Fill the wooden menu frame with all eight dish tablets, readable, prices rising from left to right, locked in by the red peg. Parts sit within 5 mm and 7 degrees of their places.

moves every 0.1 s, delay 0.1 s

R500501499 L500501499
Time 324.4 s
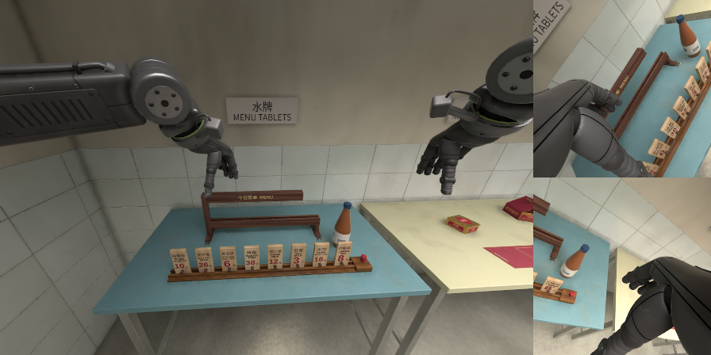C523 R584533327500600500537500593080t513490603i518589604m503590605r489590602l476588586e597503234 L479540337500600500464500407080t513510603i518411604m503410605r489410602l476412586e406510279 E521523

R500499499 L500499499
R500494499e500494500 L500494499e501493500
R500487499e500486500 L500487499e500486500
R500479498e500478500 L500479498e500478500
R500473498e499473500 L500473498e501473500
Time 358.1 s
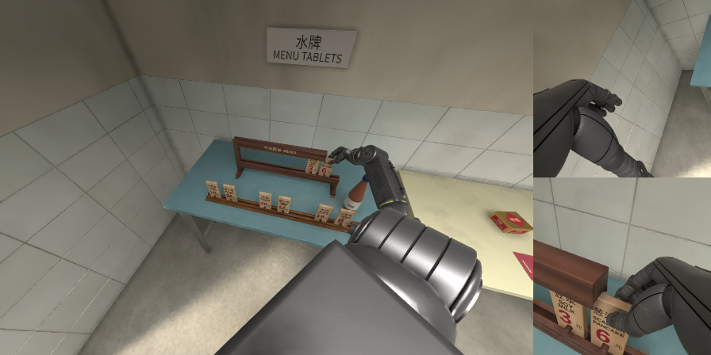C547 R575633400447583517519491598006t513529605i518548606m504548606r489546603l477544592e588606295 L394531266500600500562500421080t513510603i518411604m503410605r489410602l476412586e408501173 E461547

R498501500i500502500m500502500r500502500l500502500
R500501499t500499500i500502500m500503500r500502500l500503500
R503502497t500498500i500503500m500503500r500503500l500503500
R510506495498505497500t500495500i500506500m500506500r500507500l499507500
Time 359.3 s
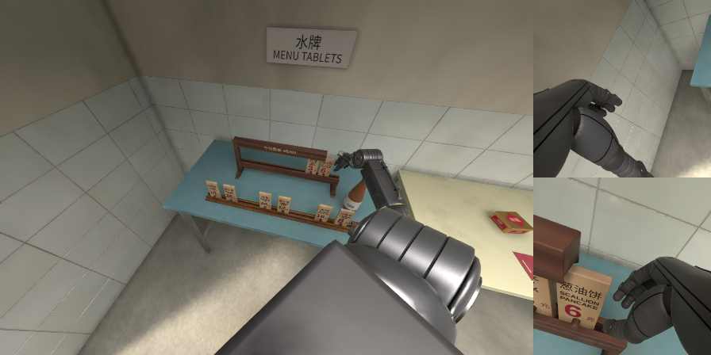C547 R584641396470594516546500589023t513521605i518558606m503557606r489558602l477559592e588607293 L394531266500600500562500421080t513510603i518411604m503410605r489410602l476412586e408501173 E461547

R491523491
R483520494500502500500
R476515499503498506500
R470509504506494511500
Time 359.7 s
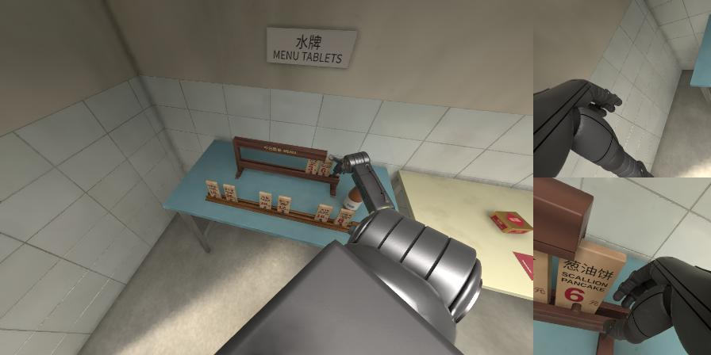C547 R581648394476596515554500584023t513521605i518558606m503557606r489558602l477559592e584611292 L394531266500600500562500421080t513510603i518411604m503410605r489410602l476412586e408501173 E461547

R468506506508492515500
R468504508510491517500
R471504507509491517500
R480503505507494512500
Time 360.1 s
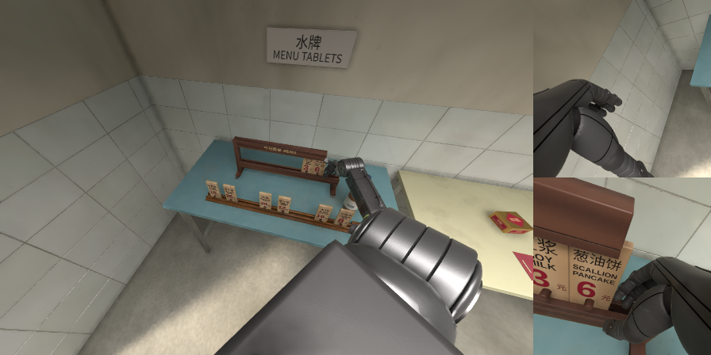C547 R570649396460590520547501589023t513521605i518558606m503557606r489558602l477559592e581613291 L394531266500600500562500421080t513510603i518411604m503410605r489410602l476412586e408501173 E461547

R489501502504496507500
hold
hold
hold
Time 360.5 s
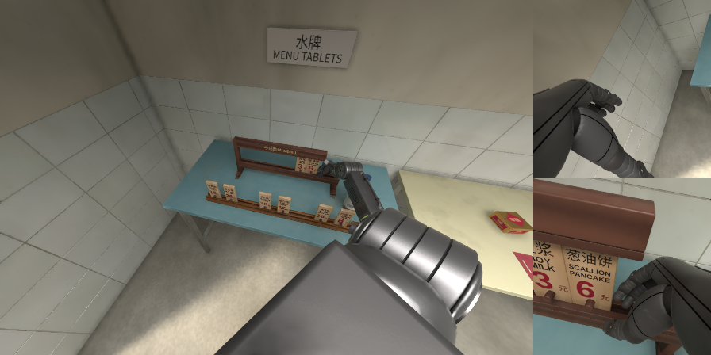C547 R566650397452585522542500591023t513521605i518558606m503557606r489558602l477559592e581613291 L394531266500600500562500421080t513510603i518411604m503410605r489410602l476412586e408501173 E461547

hold
R505493488
R509485475
R508474462
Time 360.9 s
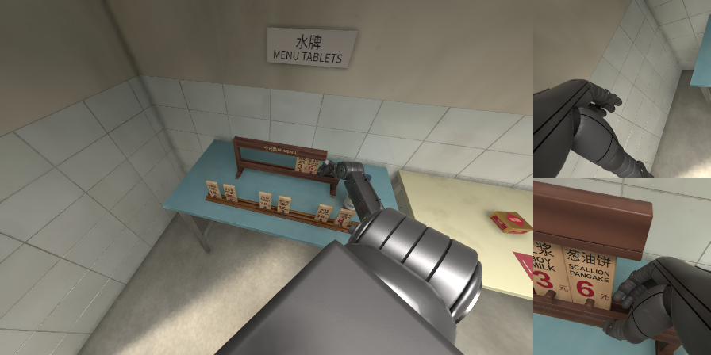C547 R568647393452585522542500591023t513521605i518558606m503557606r489558602l477559592e582613288 L394531266500600500562500421080t513510603i518411604m503410605r489410602l476412586e408501173 E461547

R505467455500498500500e522496459
R503462449500495501500
R504461445500492501500
R508463441500489501500
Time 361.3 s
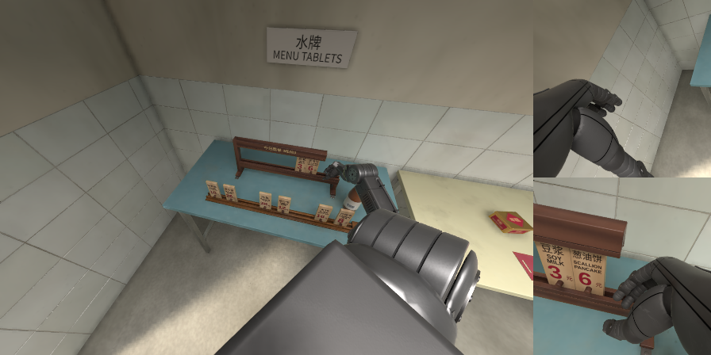C547 R569637379451585521539500592023t513521605i518558606m503557606r489558602l477559592e589612275 L394531266500600500562500421080t513510603i518411604m503410605r489410602l476412586e408501173 E461547

R513468439500488501500
R521478438500489501500
R528490439500491501500
R531503443
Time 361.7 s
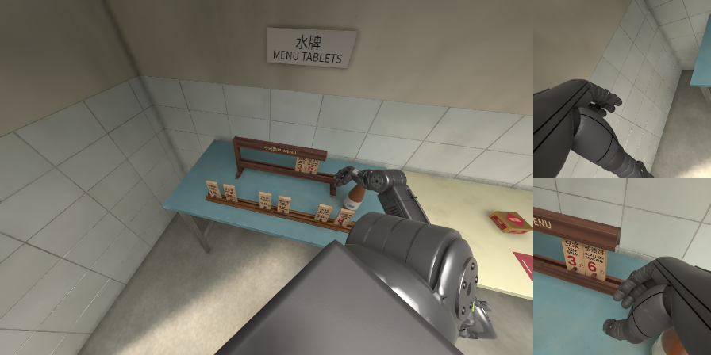C547 R575628358448584515528500596023t513521605i518558606m503557606r489558602l477559592e595607257 L394531266500600500562500421080t513510603i518411604m503410605r489410602l476412586e408501173 E461547

R530515448
R525523459
R518529470
R511538482
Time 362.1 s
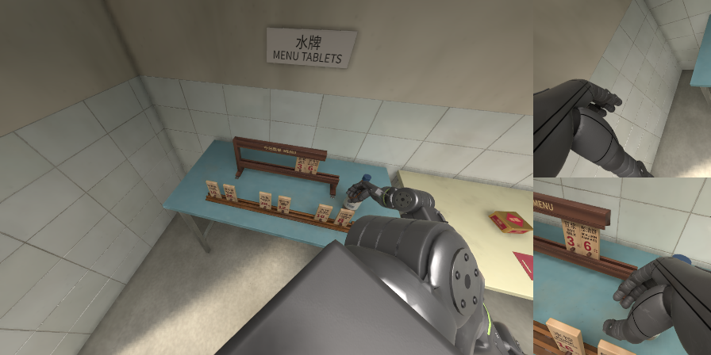C547 R582634346448584515526500596023t513521605i518558606m503557606r489558602l477559592e593604243 L394531266500600500562500421080t513510603i518411604m503410605r489410602l476412586e408501173 E461547

R507545489
R503545495
R501540497
R500527499
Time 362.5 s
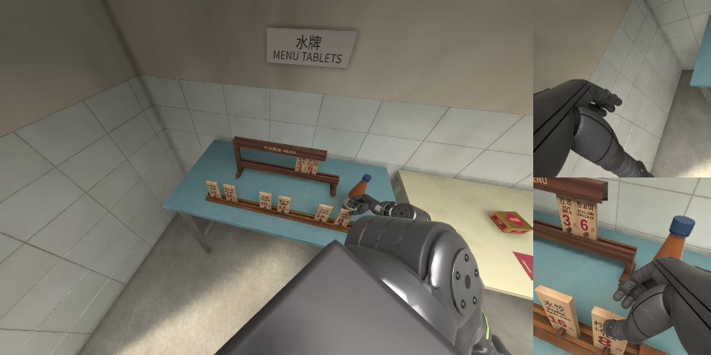C547 R584647343447584514526500597023t513521605i518558606m503557606r489558602l477559592e589607241 L394531266500600500562500421080t513510603i518411604m503410605r489410602l476412586e408501173 E461547

hold
R500506500
hold
hold
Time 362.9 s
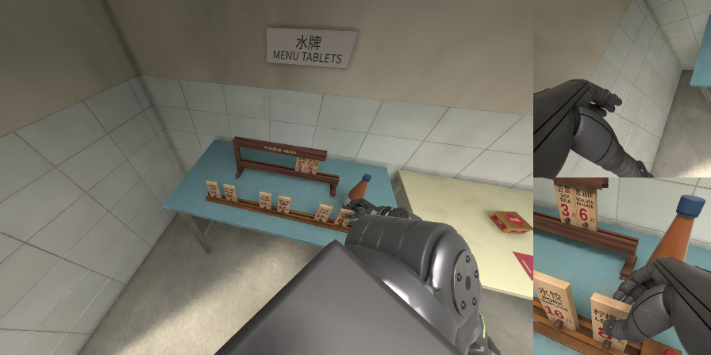C547 R584651343448584514526500596023t513521605i518558606m503557606r489558602l477559592e588608242 L394531266500600500562500421080t513510603i518411604m503410605r489410602l476412586e408501173 E461547

hold
hold
hold
R500501501
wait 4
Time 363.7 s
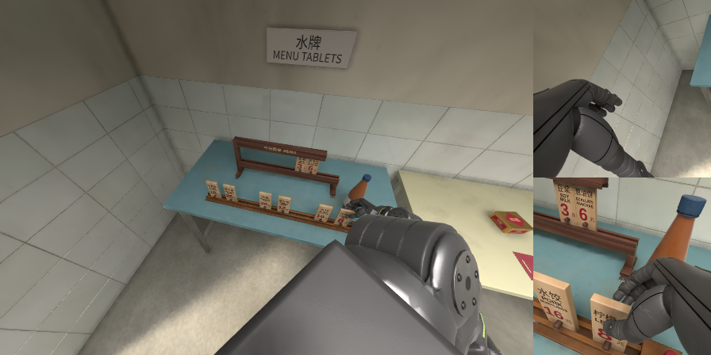C547 R584651343448584514526500596023t513521605i518558606m503557606r489558602l477559592e588608242 L394531266500600500562500421080t513510603i518411604m503410605r489410602l476412586e408501173 E461547

Rt500507500i500493500m500494500r500495500l500495500
hold
Ri500493500m500494500l500494500
Rt500506499i500492499m500494499r500495500l500494500
Rt500506500i500493500m500494500r500495500l500494500
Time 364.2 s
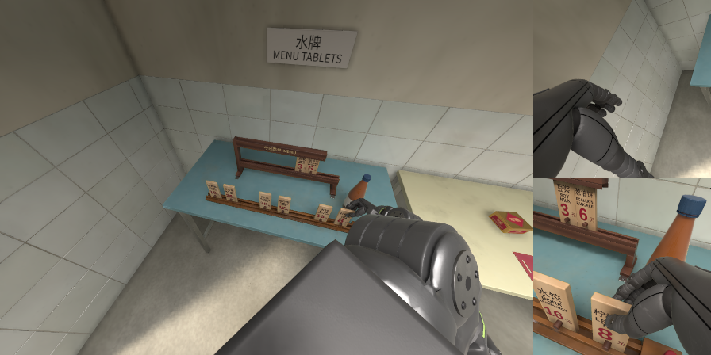C547 R584651343448584514526500596009t513528605i518550606m503550605r489553602l476552592e588608242 L394531266500600500562500421080t513510603i518411604m503410605r489410602l476412586e408501173 E461547

Rt500504500i500493500m500494500l500494500
Rt500504499i499498499m500500499r500493500l501494500
Rt501509496i499496497m500500498r500493500
Rt501514494i499494496m500499498r500495500
